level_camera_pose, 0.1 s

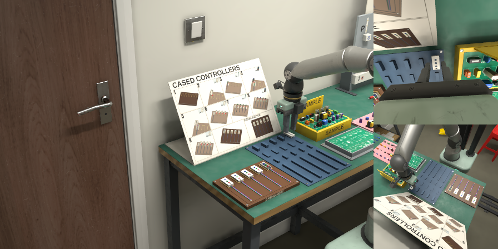R 374 820 1577, 0 100 0, 82 0 57, 28. Camera 857, -1 45 89, 100 2 0
R593705644500600500582500557028

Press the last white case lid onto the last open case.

R593707644500600500582500557028
